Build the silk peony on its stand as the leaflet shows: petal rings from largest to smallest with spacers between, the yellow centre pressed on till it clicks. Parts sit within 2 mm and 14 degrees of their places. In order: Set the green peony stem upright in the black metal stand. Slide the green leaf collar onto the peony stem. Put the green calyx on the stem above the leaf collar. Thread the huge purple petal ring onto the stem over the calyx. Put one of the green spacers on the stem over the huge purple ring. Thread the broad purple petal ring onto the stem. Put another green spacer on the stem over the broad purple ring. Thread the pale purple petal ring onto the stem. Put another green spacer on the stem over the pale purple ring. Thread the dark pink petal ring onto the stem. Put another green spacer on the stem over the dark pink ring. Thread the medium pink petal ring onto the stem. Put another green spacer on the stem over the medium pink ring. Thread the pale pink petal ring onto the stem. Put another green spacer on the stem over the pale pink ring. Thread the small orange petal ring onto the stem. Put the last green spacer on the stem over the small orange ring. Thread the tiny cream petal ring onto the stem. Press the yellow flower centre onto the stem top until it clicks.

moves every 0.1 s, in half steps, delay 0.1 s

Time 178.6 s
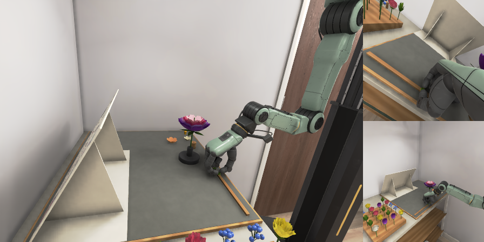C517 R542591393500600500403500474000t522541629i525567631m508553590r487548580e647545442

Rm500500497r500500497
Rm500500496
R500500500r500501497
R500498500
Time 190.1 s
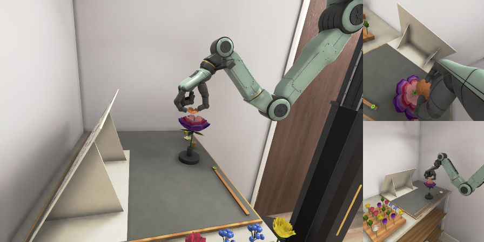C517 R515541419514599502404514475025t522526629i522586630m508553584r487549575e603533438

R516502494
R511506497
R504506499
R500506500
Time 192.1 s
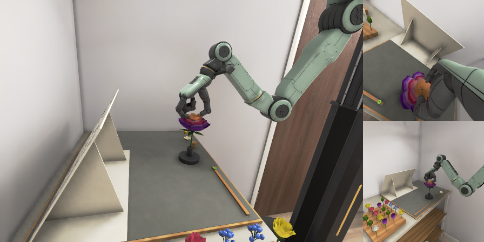C517 R517546418518598502405518475025t522526629i522586630m508553584r487549575e604534438

Rt499499500i500502500
Rt500498500
Rt500498500i500503500m500500502r500500502
Rm500500504r500500503
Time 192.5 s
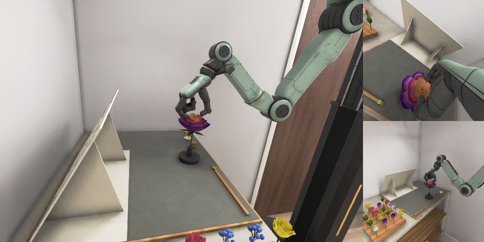C517 R517546418518598502405518475028t522524629i522588631m508553584r487549575e604534438

R500496500i500501500m500500504r500500504
R500484498502502500500m500500503
R506472493502504500500m500500502r500500502
R517470484501510502500
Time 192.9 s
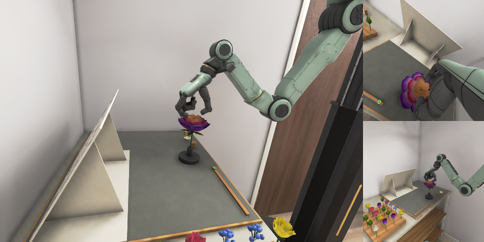C517 R518544418518598503405518476030t522523629i522590631m508552588r487549579e604534438

R528478472501518504500t500501500i500498500
R539492460503526505500t500505500i500495500
R547506454505532503500t500508500i500492500
R549516453505534503500t500510500i501490500
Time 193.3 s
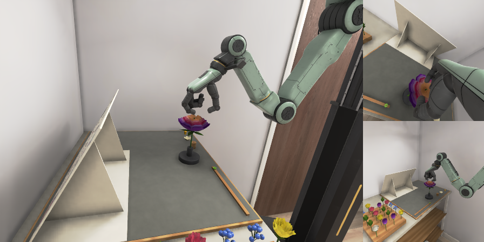C517 R524541411515599502401515491025t522525629i522587631m508552589r487549579e607535434

R549520453505534505500t500505500i500499500
R549524454503534505500t500499499i500500499m500500498r500500499
R548526456503536505500t500495500i500498500m500500501r500500501
R545530460503536505500t500499500i500495500m500500501
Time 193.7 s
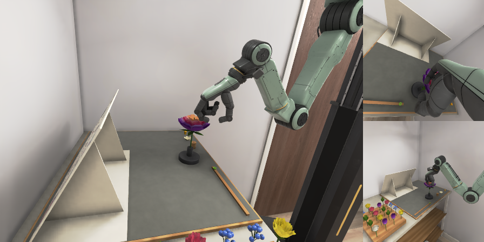C517 R535545401511599501402511518018t522531629i523582630m508553588r487549579e618539429

R542534465503534503500t500503500r500500501
R533538475503534503500t500505500i500497500
R526542488501536504500t500505500i500498500
R517544498501536504500
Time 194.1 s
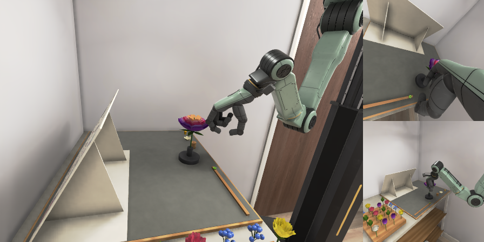C517 R543553394508600501411506544013t522533629i523577631m508552590r487549580e625540426

R511548505501534504500t500503500
R506550510501534504500t500500499i500498499m500500499r500500499
R501552513501536504500i500499500m499500500
R498552516501536504500
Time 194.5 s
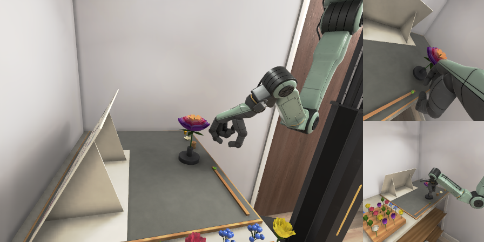C517 R545564395504600500426503567010t522535629i524576630m508552589r487549580e629541427

R496554517501534504500t500501500i500499500m500500498r500500499
R490556522499532504500t500501500i500501500m501500500r500500501
R484554523499528504500t500502500
R485548517500518502500i500501500m500500501
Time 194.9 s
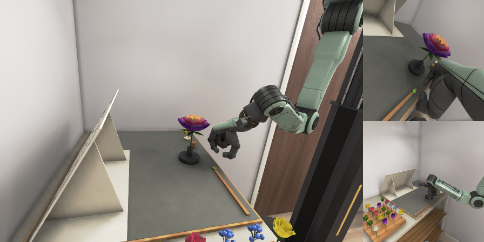C517 R543576400501600499445501584009t522536628i524576630m508552589r487549579e629541427

R489538510
R495520505500502500500
R500506502
hold
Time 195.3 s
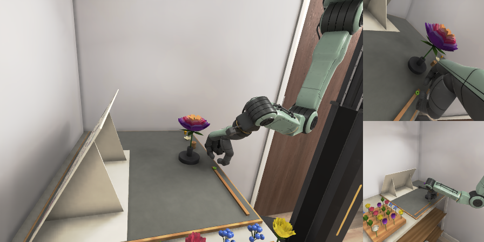C517 R541583401500600499450501587009t522537628i524576630m508552589r487549580e628541428

hold
R498518500
R499536498
R500538498
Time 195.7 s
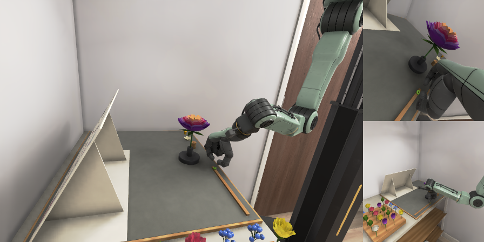C517 R541586401501600499450501587009t522537628i524576630m508552589r487549580e628541428

R500528500
R502516500
hold
hold
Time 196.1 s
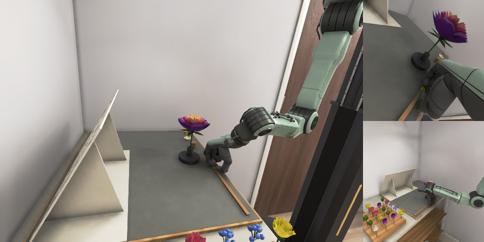C517 R541591401500600499450501587009t522537628i524576630m508552589r487549580e629541428

Rt500501500i500498500
Rt500504500i500495500
hold
Ri501495500
Ri501495500
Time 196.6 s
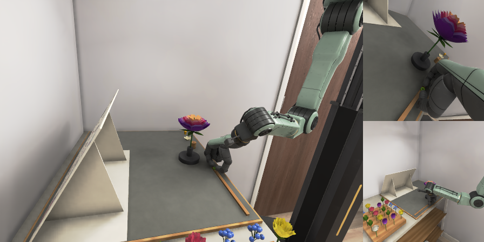C517 R541591401500600499450501587004t522540628i524573631m508552589r487549580e629541428

Rt500501500i501495500
Rt500502500i500495500
Rt500504500i500495500
Rt500501500i500498500
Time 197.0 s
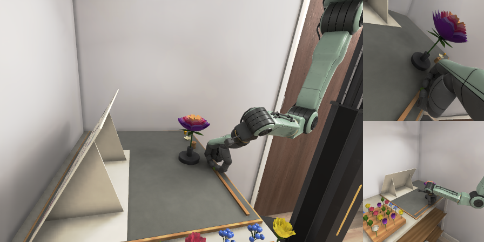C517 R541591401500600499450501587000t522541628i525567631m508552589r487549580e629541428

Rt500502499i500498499m500500499r500500498
Rm500500497r500500496
Rt501504498i501497498m500500496
R498498500m500500496r500500496
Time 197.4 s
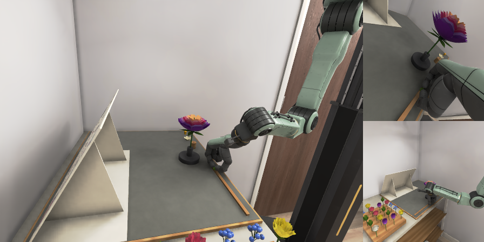C517 R541591401500600499450501587000t522541629i525566631m508552587r487549577e629541428

Rm500500497
R500494502
R500480502
R502466499
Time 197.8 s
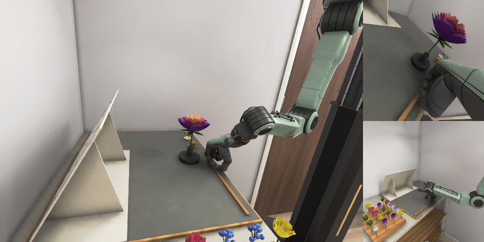C517 R541590401500600499450501587000t522541629i525566631m508552584r487549574e629541428

R508454492501492502500m500500499r500501499
R514448485502482500500
R513444481500474500500
R511442480500470500500
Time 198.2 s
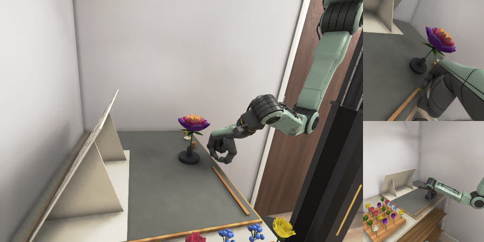C517 R543579399500600500442500582000t522541629i525566631m508552583r487550574e630542428

R506442483500466500500
R501444486500464498500
R497446489500466498500
R494446492500466500500
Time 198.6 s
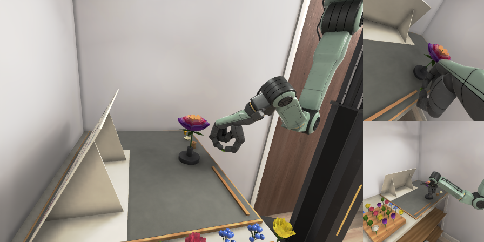C517 R544566396500600500423500564000t522541629i525566631m508552583r487550573e632542429

R488446499500466500500
R484450506500466500500
R476454513498464500500
R470456521498464500500
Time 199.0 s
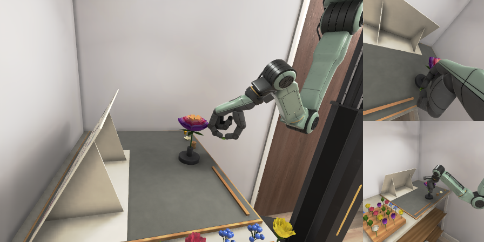C517 R542555396500600500409500542000t522541629i525566631m508552583r487550573e631542430

R464460530500466500500
R458466535500466500500
R455470540500466502500
R454472544500466502500
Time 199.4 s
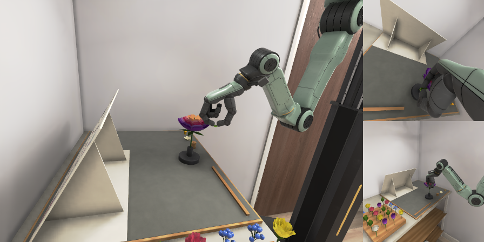C517 R533547402501600500401501516000t522541629i525566631m508552583r487550573e626541431

R453474546500466500500
R451476547500466500500
R452482544500468502500
R457484539500472502500
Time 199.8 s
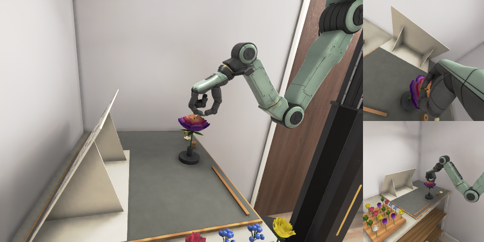C517 R522541412501600500401501490000t522541629i525566631m508552583r487550573e617539435

R469490531500478500500
R478492523500484500500
R489496512500492500500
hold
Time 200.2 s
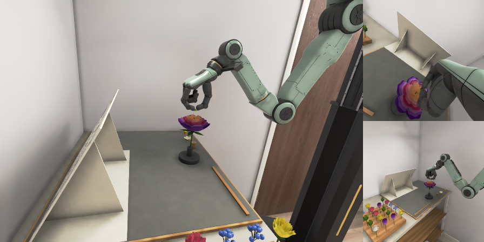C517 R516539419501600500403500475000t522541629i525566631m508552583r487550573e610537439

hold
R500500498
hold
hold
R500512498
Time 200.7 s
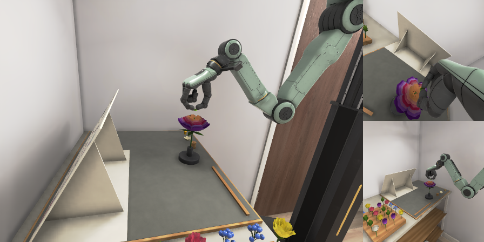C517 R516539419501600500403501474000t522541629i525566631m508552583r487550573e609536439

R501524494
R503526495
R503522497
R500514500
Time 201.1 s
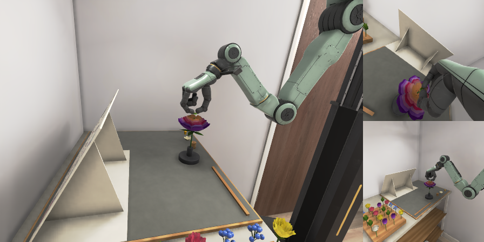C517 R516543418501600500403501475000t522541629i525566631m508552583r487550573e612537439

R500510500
R498508501
R498508501
hold
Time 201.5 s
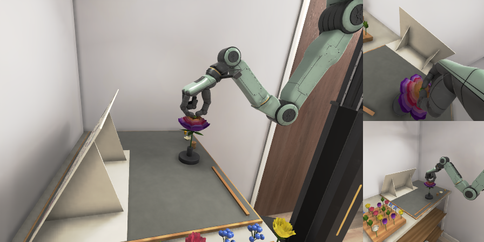C517 R516546418501600500403501475000t522541629i525566631m508552583r487550573e613538439

R500502500
hold
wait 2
Rt500502499i500498499
Rt500501500i500499500
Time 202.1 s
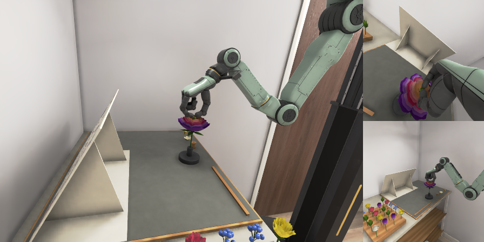C517 R516547418501600500403501475000t522541629i525566631m508552583r487550573e614538439

Rt500499500i500501500
hold
Rt500498500i500502500
Rt500497500i499506500m500500503r500499503
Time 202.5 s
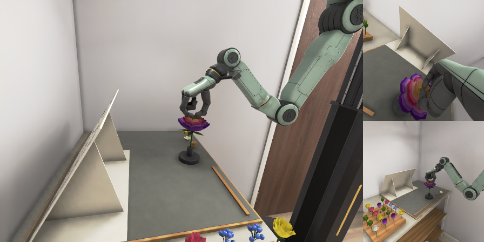C517 R516546418501600500403501475000t522541629i525567631m508552583r487550573e614538439

Rt500498500m500500505r500499504
Rt500500499m500500505r500499505
Rt500502500
Rm500500502r500500502
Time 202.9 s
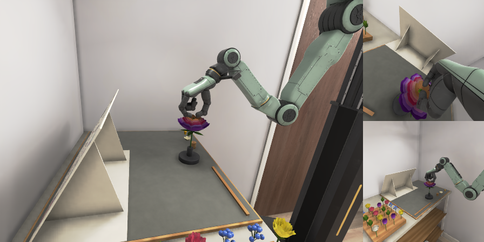C517 R516546418501600500403501475005t522539629i524572631m508552587r487549577e614538439

hold
R500498500r500500501
R500496500
R500496500
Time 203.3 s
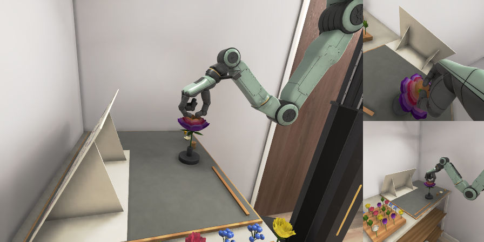C517 R516546418501600500403501475003t522540629i524573631m508552589r487549579e613538439

R501488502t500496500i500503500
R500474506t500493500i499506499
R499472518t500490501i499509499
R499482537500498500500t500489501i498511499
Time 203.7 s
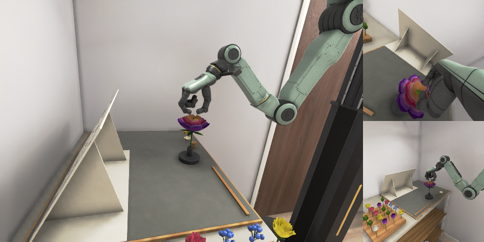C517 R516542419500600500403500475010t522536629i524577631m508552589r487549580e612537439

R498502555t500490500i499510500
R500522574i499506500
R501542585t500497499
R501556585500498500500
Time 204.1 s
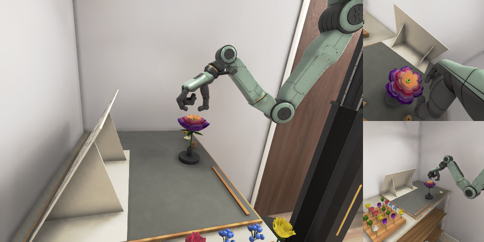C517 R516544432500600500404500474026t522525629i522588630m508552589r487549580e612538443

R502568581
R501572577500498500500
R502576575502498500500
R502576573
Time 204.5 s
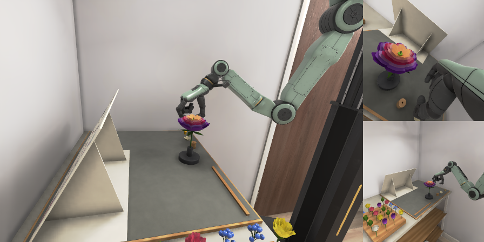C517 R516559450501600499404501472026t522525629i522588630m508552589r487549580e618540449

R504576567501498502500
R503572561
R503564546
R502552525500500500500
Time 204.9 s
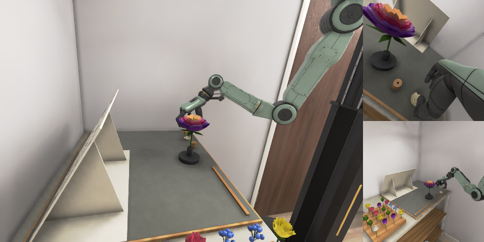C517 R517576464500600499404500471026t522525629i522588630m508552589r487549580e623541452

R502534509
R500514502
R500502500
hold
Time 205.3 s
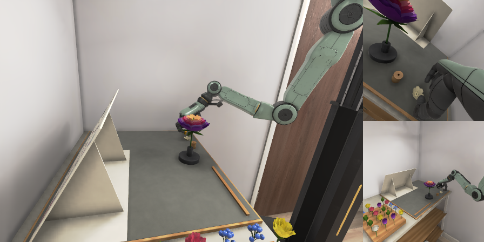C517 R517582466500600499404500471026t522525629i522588630m508552589r487549580e624541453

hold
R500520502500502500500
R500540502500504500500
R500542500
R500532500502502500500
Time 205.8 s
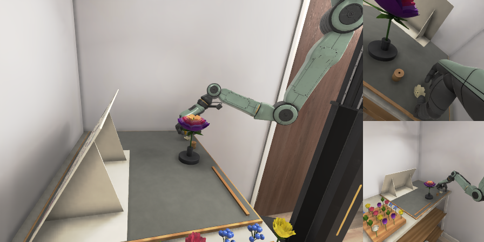C517 R517586467500600499404500472026t522525629i522588630m508552589r487549580e625541452

R500518500
R500506500500500500500
hold
Rt500502500i500498500
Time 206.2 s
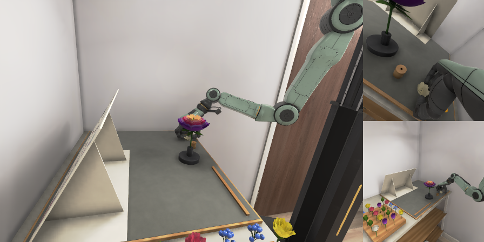C517 R517591467500600500404500473026t522525629i522588630m508552589r487549580e625541452

Rt500505500i501495500
Rt500508500i501492500
Rt500510500i501490500
Rt500509500i501489500
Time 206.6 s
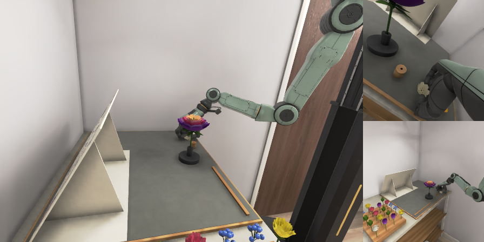C517 R517591467500600500404500473020t522529629i523583630m508552589r487549580e625541452

Rt500498499i500499499m500500499r500500499
Rm500500497r500500497
Rm500500496r500500496
Rm500500496
